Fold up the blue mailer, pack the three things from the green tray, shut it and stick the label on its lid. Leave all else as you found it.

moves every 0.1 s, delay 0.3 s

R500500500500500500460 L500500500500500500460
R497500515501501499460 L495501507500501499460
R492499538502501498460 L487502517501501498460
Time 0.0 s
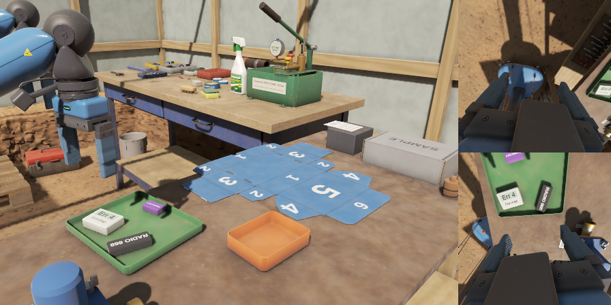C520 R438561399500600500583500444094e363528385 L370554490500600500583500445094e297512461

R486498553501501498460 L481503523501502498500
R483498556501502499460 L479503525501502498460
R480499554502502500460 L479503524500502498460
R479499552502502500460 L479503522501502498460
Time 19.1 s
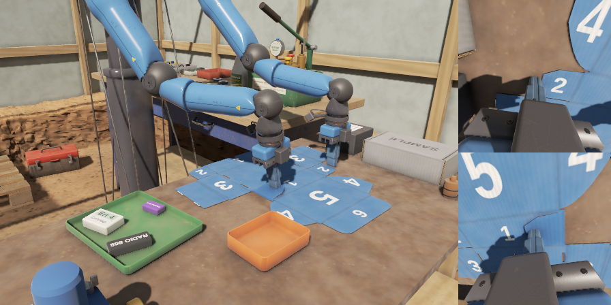C520 R532604466513598511425517436000e453537495 L581606508500600500424500435000e523530559

R501507500 L496487496
L494484494
L491482491
L488482489
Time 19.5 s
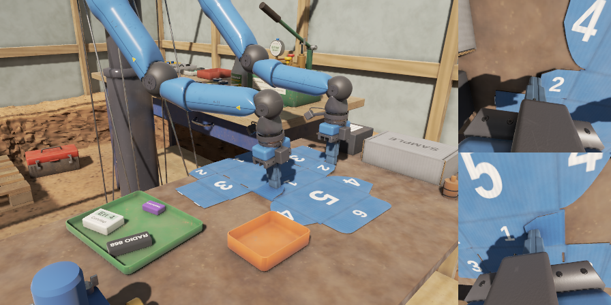C520 R532604466513599511425517436000e453537495 L580604507501600500424501435000e522531559

L484484486
L482488484
L479492482
L479495481
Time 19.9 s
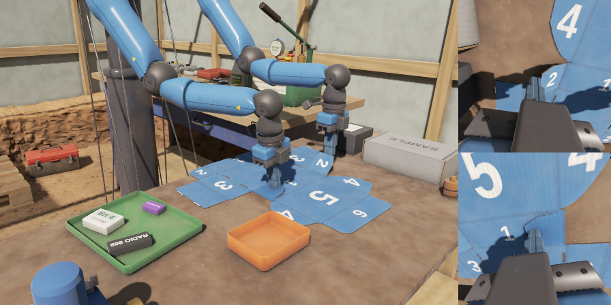C520 R532604466513599511425517436000e453537495 L576595504501600500424501435000e519532559

L479499480499500501500
L480504481498500502500
L481508482497500504500
L482513483496500506500
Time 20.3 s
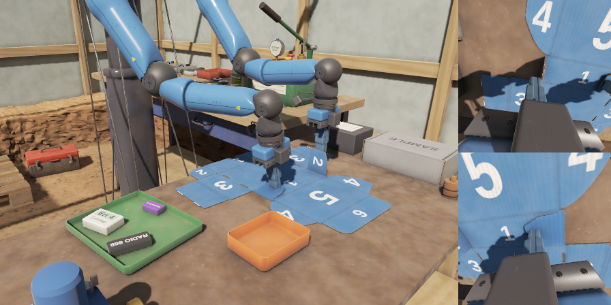C520 R532604466513598511425518436000e453537495 L567591497500600500424500435000e515533557

L484517485495500507500
L487520487495500506500
L491521490496500505500
L495521493497500504500
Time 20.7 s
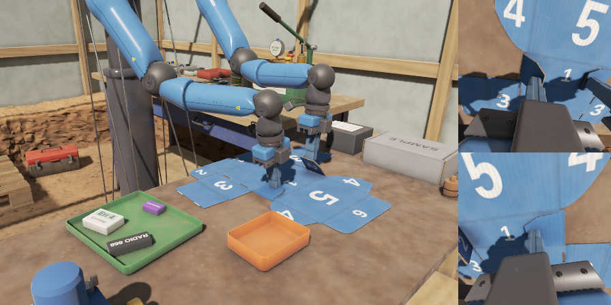C520 R532604466513598511425518436000e453537495 L559595489494600495424492435000e513533555

L498517496498500503500
R500503501 L499509499499500501500
R497485505 L497486504501500499500
R493467511 L494467511502500497500
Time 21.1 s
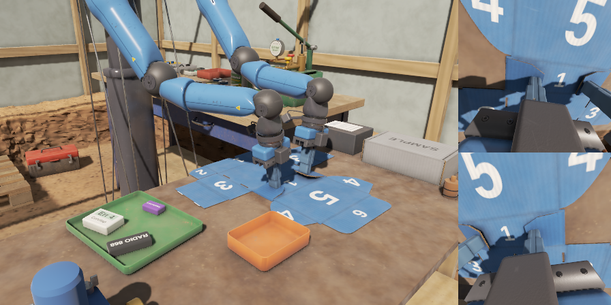C520 R532604466513598511425517436000e453537495 L555603486487599489425483436000e514532553

R486468518 L490465523502500497500
R479482525 L486476536503500497500
R471496535 L486488546503500497500
R465505543 L487496552503500497500
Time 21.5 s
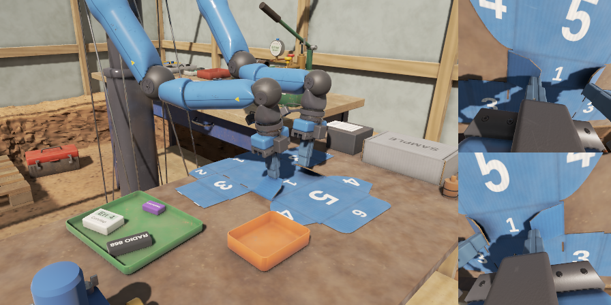C520 R530596469514598511425517436000e451540497 L553596488489599490425486436000e511535556

R462509546 L493503555503500497500
R462509545 L498507555504500497500
R463509544 L500510555504500497500
R465509541 L501510554503500497500
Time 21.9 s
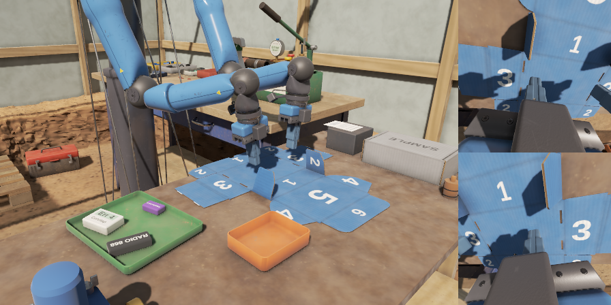C520 R519594483514598511425517436000e437548506 L548591505493600493424491436000e501546570

R474513531 L502510554503500497500
R484517519 L502511552
R492517509 L502514541502500499500
R497514503 L501517528
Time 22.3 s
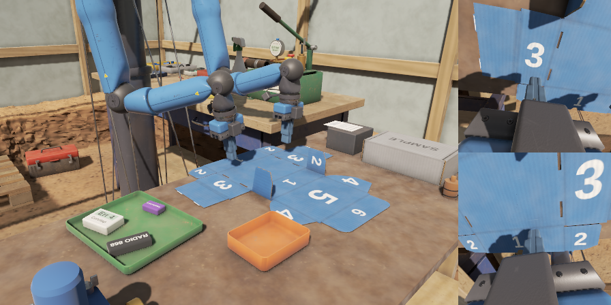C520 R501598503514598511425517436000e418554516 L547595532498600498424498435000e492552585

R500512501 L500518515
R500510500 L500516505
R500506500 L500509501
hold
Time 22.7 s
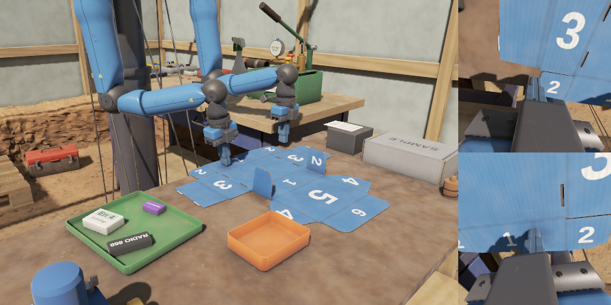C520 R498605507513599511425517436000e412555518 L548602548500600500424500435000e485554594

hold
hold
R500506500
L500500500
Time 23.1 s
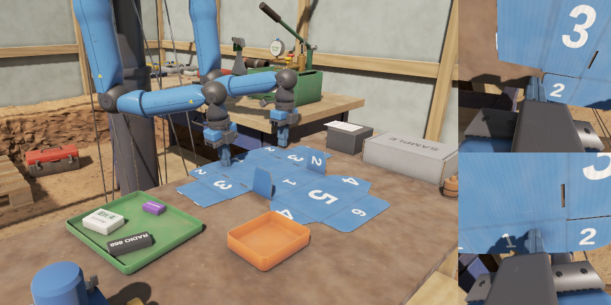C520 R498606507514598511425518436000e412555518 L547605549500600500424500435000e484554595

hold
hold
L501499500
hold
hold
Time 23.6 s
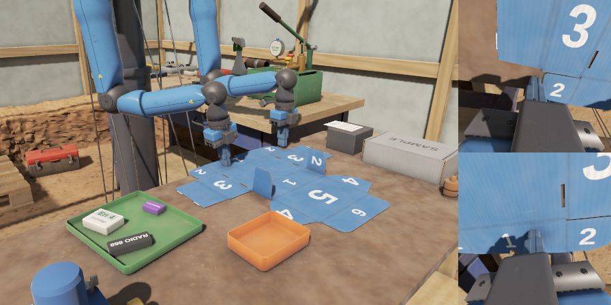C520 R498606507514598511425517436000e412555518 L547605549500600500424500435000e483554595

L499505500
L497509500500499500500
L495506498
L495501496
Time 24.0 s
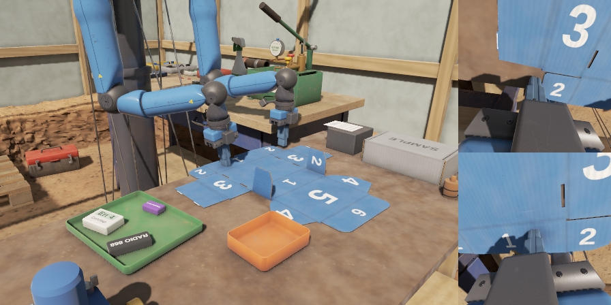C520 R498606507514598511425517436000e412555518 L547605549500600500424500435000e483554595

L497496496
L498491497
L497486496
L495482495
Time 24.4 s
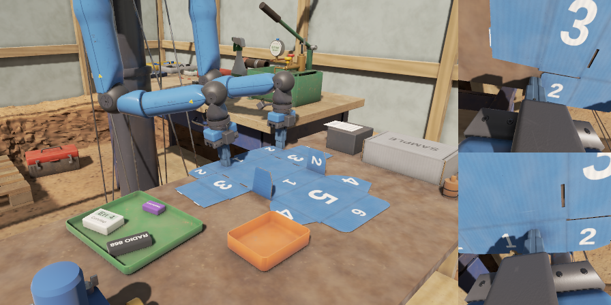C520 R498606507514598511425517436000e412555518 L545606548500600500424501435000e482555596

L492480492
L489481490
L485483487
L482485484
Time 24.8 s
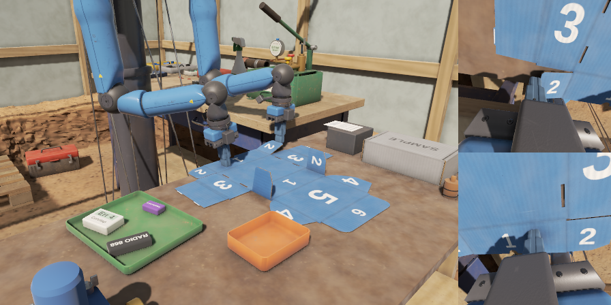C520 R498606507513599511425517436000e412555518 L544600548501600501424501435000e482555596

L480490482
L478496480
L477502480498501502500
L478508480498501503500
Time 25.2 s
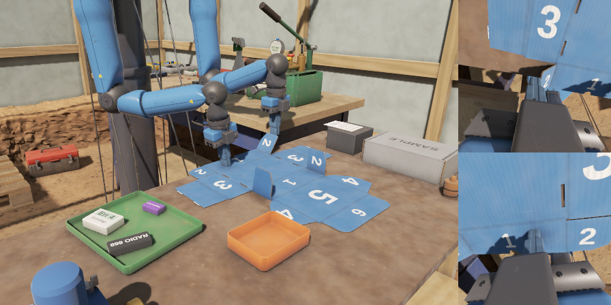C520 R498606507513599511425517436000e412555518 L538591542501600501424501434000e482554595

L480510481497500504500
L482511483495500506500
L484516485494500506500
L486519488495500506500
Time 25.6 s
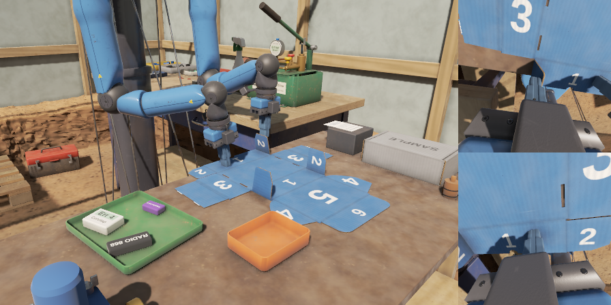C520 R498606507514598511425517436000e412555518 L528592534498600499424498435000e481555594

L490521491496500505500
L494520494496500504500
L497517497
R498503498 L499512499
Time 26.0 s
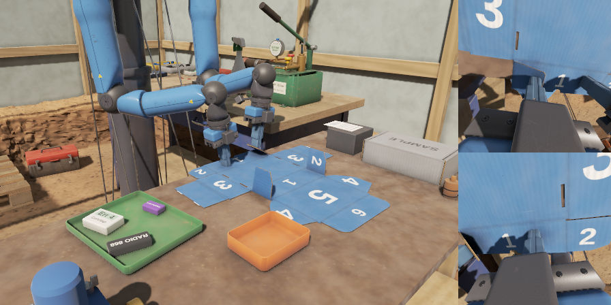C520 R498606507514598511425517436000e412555518 L522599528490599492425487435000e480555595

R488490491498499503500 L500506499
R476478482496499505500
R468480473496500506500
R462490467495500506500
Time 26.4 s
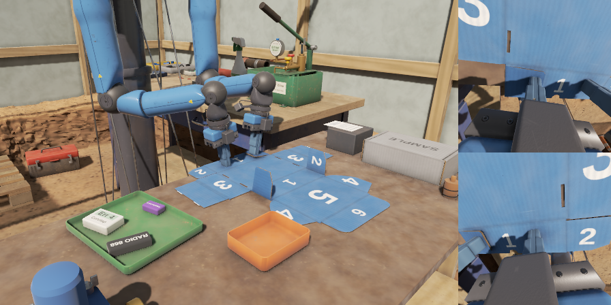C520 R497605507513599511425517436000e412555518 L520604527487598488425483436000e479555596

R461497465495500506500
R462500467495500506500
R471506474497500505500
R482511483
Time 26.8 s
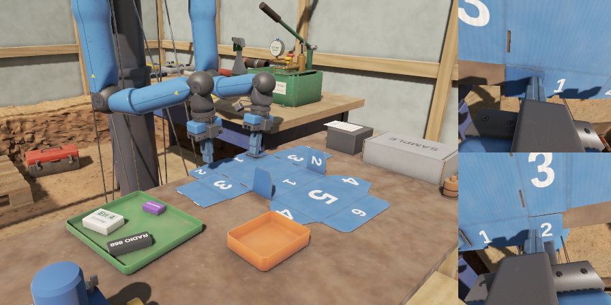C520 R482598495505600504424506435000e407555519 L520604527487599489425483436000e480555596

R491514491
R497514496
R500509498
R500504499
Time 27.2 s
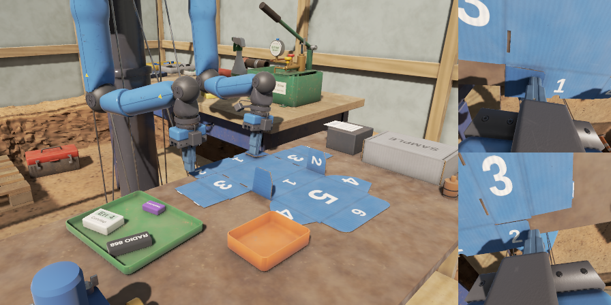C520 R472601486500600501424501435000e402555521 L520604527487599489425483436000e480555596

hold
hold
hold
hold
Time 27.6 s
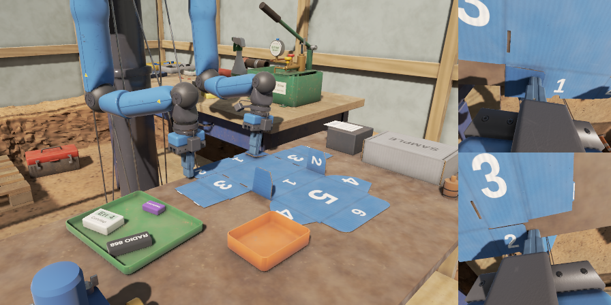C520 R471605485500600500424500435000e401555522 L520604527487599489425483436000e479555596

R501500499
R502500499
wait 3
R501505501
R502509503
R504507504
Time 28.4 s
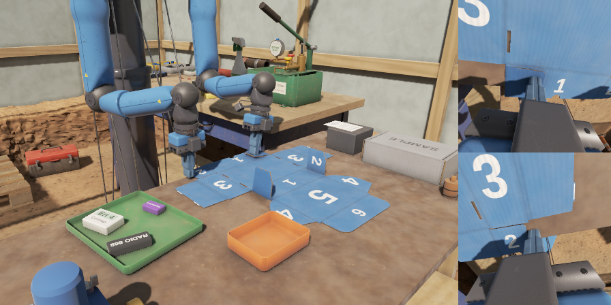C520 R471605485500600500424500435000e401555522 L520604527487599489425483436000e479555596

R505501504
R505497504
R505491503
R507485504501500499500
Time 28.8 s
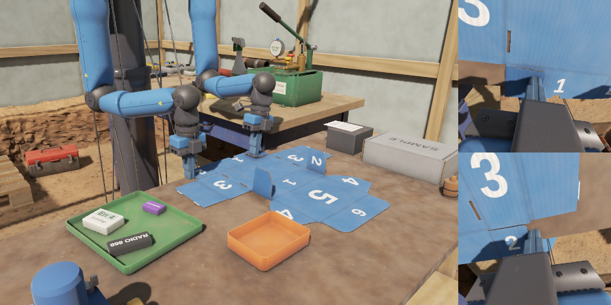C520 R471607486500600500424500435000e401555522 L520604527487599489425483436000e480555596

R509482506
R511480508
R514481510
R518483513
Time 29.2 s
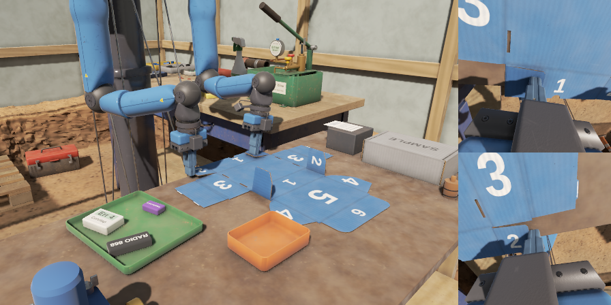C520 R472603486499600499424499435000e402555521 L520604527488599489425484436000e479555596

R521486516
R524491518
R525497519
R524501518501500498500 L500506499500500501500
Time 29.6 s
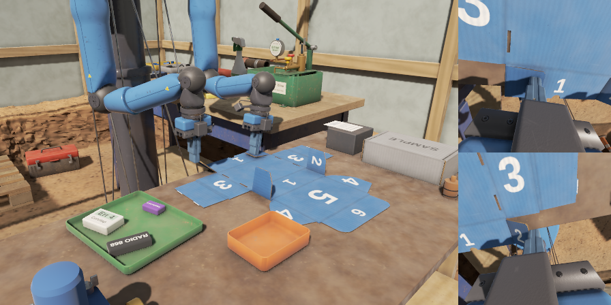C520 R475595489499600499424499435000e405555520 L520604527488599489425484436000e480555596

R522502517502500497500
R521507516504500496500
R520511515505500494500
R518516513505500494500
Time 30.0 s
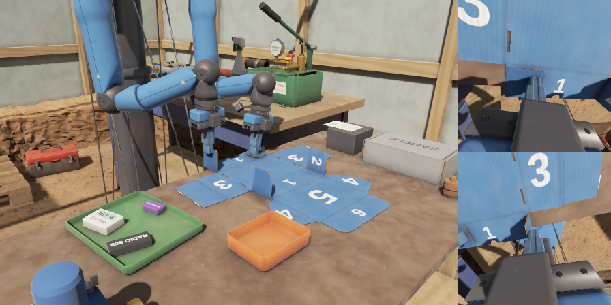C520 R485591497500600500424500435000e412555518 L520604527487599489425483436000e480555596

R515520511505500494500
R511521508504500495500
R507520505503500496500
R504516503502500497500
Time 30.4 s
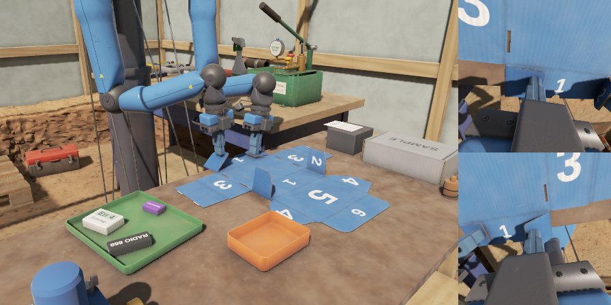C520 R494596505507600506424510436000e414554518 L520604527487599489425483436000e480555596

R502509501501500499540 L500503499500501500500
R502493500501500500540 L502487495499509499500
R502479500500500500540 L504471491497518498540
R502468500500500500540 L504469485496527497540
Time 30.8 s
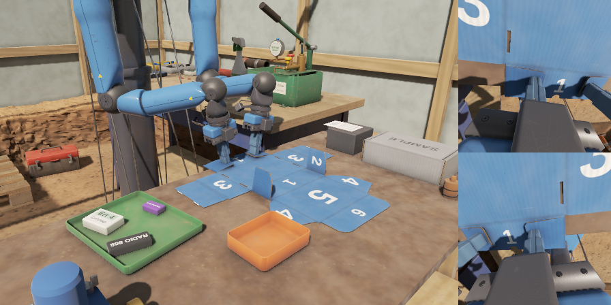C520 R497604508513599511425517436000e412555518 L520604527487599489425483436000e480555596

R501467501499496500540 L502478480496534496540
R497474499496481500540 L500490473495539496540
R492483496494465501540 L499499467494542496540
R490489493492457501540 L499503464494544495540
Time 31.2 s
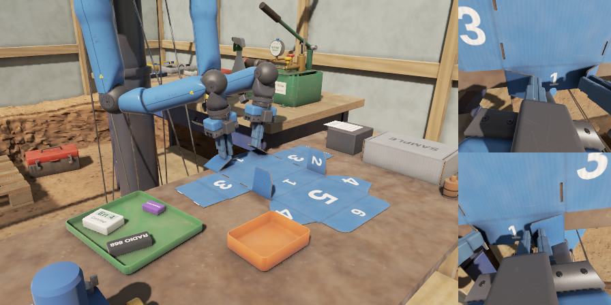C520 R498596508514598511425518436022e413555518 L522595523487599489411483457000e482554592

R488495491492456501529 L499504464494544495540
R487501491492456501500 L499506466494543495539
R487506491491456501500 L500509468494541495500
R488510492491456501500 L501516474495531496500
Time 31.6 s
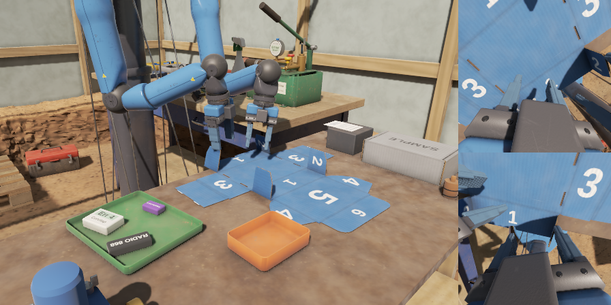C520 R495587506509599508460511409079e416554517 L522593510487598489402489519055e488552582

R490513492492457501500 L503522481497520498500
R492516493493462501500 L503520490498510499500
R494519494494470501500 L503515495
R497518496497483500500 L502514499
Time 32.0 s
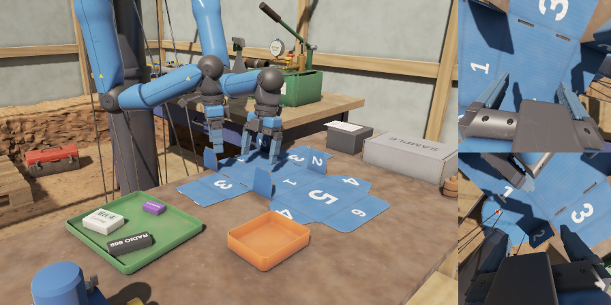C520 R490589503505600500517500402094e412555518 L522597497487599489426497567094e492549572

R499516498499495500500 L501513500
R500510499 L500509501
hold
R501501498500500500500
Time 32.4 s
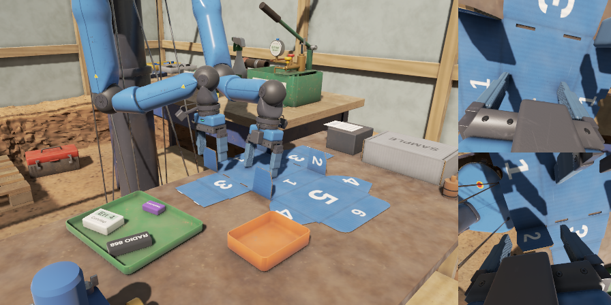C520 R487597500506600494564492424094e407555519 L523605493486598489436500577094e493548569

hold
R502500499
R505500497500501500500
R508499494
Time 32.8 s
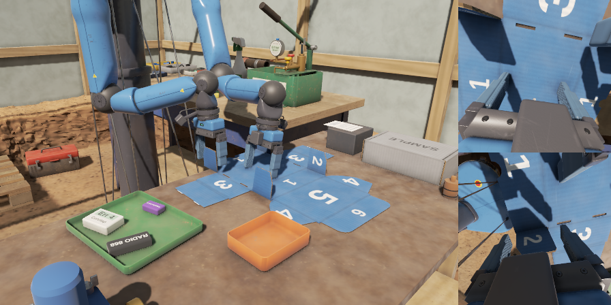C520 R487600499506600493565491424094e407555519 L523606493487598489436500577094e493547569

R508496493
R505492495
R506489494
R508487492
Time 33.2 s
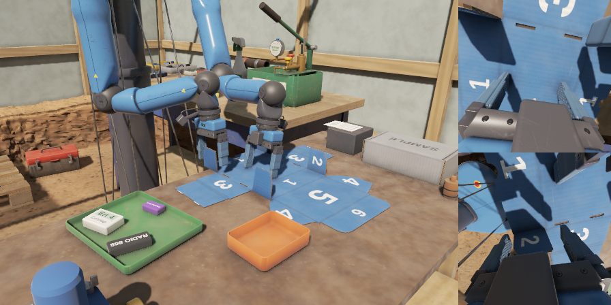C520 R489599498506600493564491424094e408555519 L523606493487598489436500577094e493547569

R510487489
R510488487
R512489485
R514491484 L498510502500500500500
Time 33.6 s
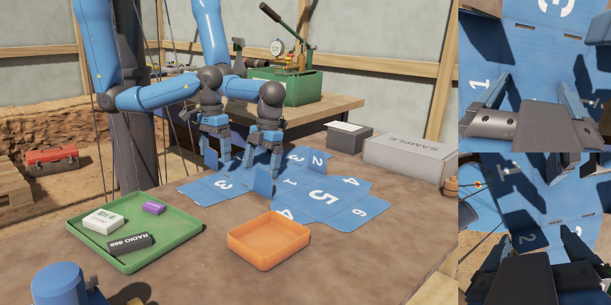C520 R490595497505600494564492424094e412555518 L523605492487598489436500576094e493547569

R515492483 L498510502
R515495482
R516498480
R517501480
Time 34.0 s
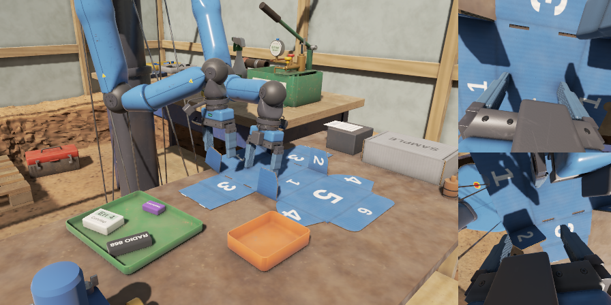C520 R494590492505600494564492424094e418554516 L523606492487599489435500576094e493547569

R516506481
R513510483
R510513486
R508515489498500498500 L498505502
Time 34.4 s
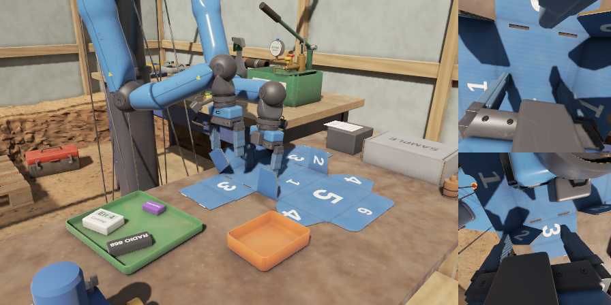C520 R500587485504600495564493424094e426552513 L523606492487599489435500576094e493547568

L498484504503500503500
R501514497 L497460505505501505500
L498446503503501503500
L496448505
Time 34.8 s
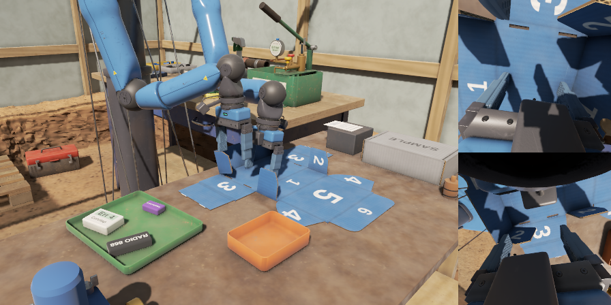C520 R504587480504600495564494423093e431551510 L523605492487599489435500576094e493547569

R498513501 L490461511497499499500
L486476517494498498500
L485492520496499499500
L487506517500500500500
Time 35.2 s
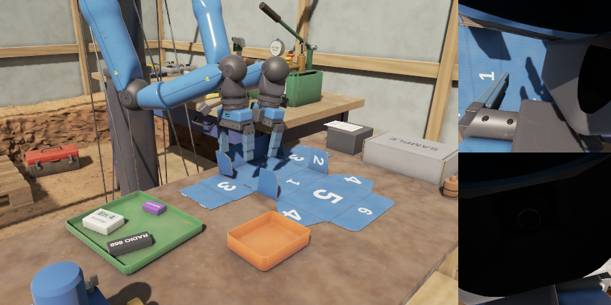C520 R505587479504600495564494423093e431550510 L522589494483598494436494577094e495546566

L492523509504501502500
L498535501506501503500
L502541498505501502500
L503540497
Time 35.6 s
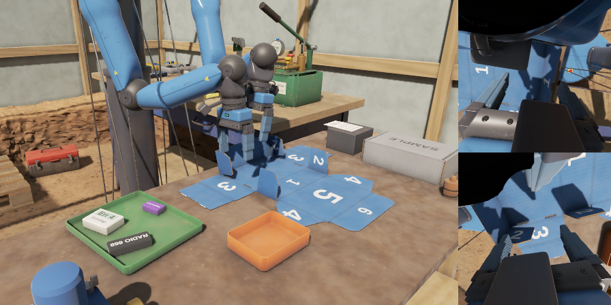C520 R505587479504600495564493424093e431550510 L515581502485598488435500576094e489550576

L503533497
L503527497
L504520495
R499511500 L504515495
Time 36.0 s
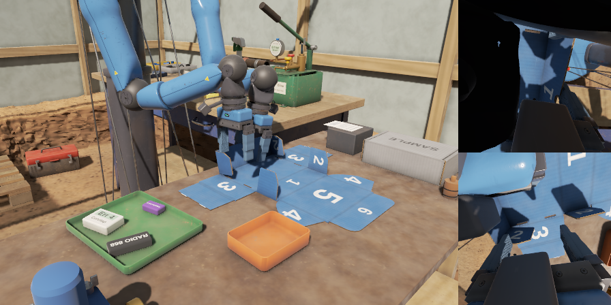C520 R505587479504600495564493424093e431550510 L515597503482598495437493577094e489550576

R502500496501500500500 L503510496
R508489489503500502500 L502509498
R520486476504501503500
R529493466505501504500
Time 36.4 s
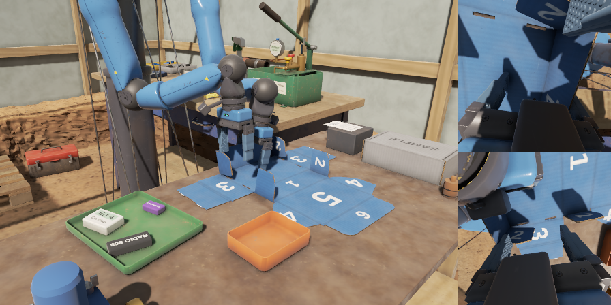C520 R505587479505600494564493424093e431550510 L516605502483598494437494577094e489550576

R532503462506500504500
R532509462506500504500
R524509470504500503500
R512505485
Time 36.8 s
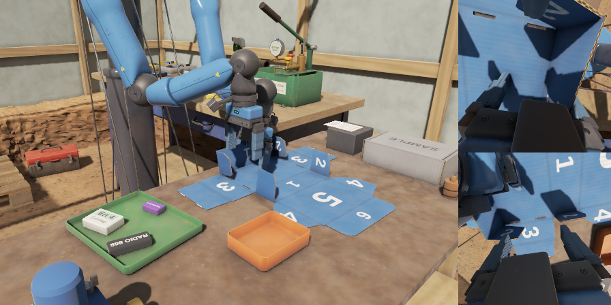C520 R510583473500600499564499423094e443545502 L516605502484598492437496577094e489551576

R503502496500500500500
hold
hold
hold
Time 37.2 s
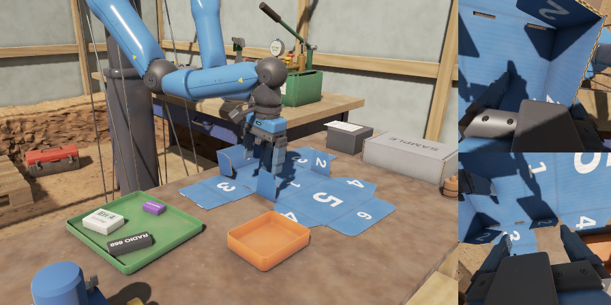C520 R522585459495600507564509423094e455535493 L516605501485598492436496577094e489551576

hold
R502503498
hold
hold
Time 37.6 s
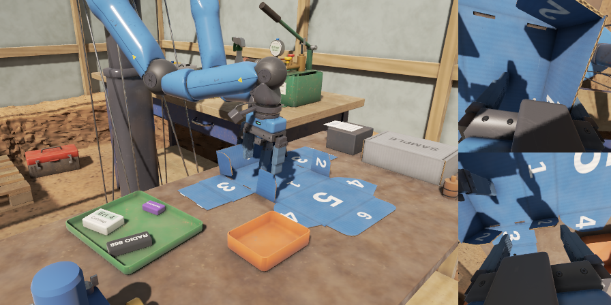C520 R521585459495600506564508423094e455535493 L516605501485599492436496577094e489551576

hold
R506520492
R510537487500499500500
R508535490
R503524497
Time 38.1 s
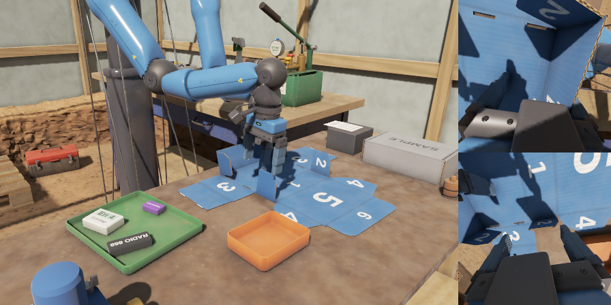C520 R521586459495600506564508423094e455535493 L516605501485599492436496577094e489551576

R497512504
R493504508
R494497507
R497493504
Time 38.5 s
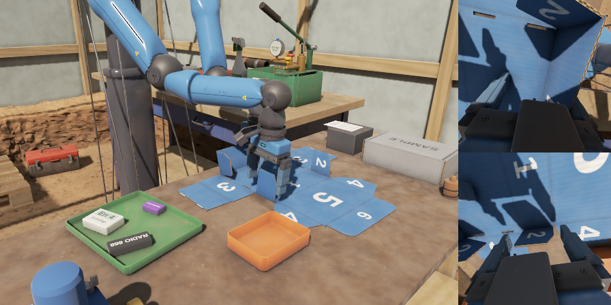C520 R524599456495600506564508424094e458532490 L516605501485599492436496577094e489551576

R496491506
R494491508
R491490510
R489491512
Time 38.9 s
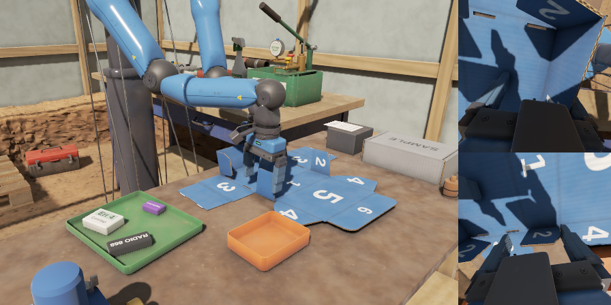C520 R522597458496600506564507424094e454535493 L516605501485599492436496577094e489551576

R488493514
R487495516
R485497517
R484500518
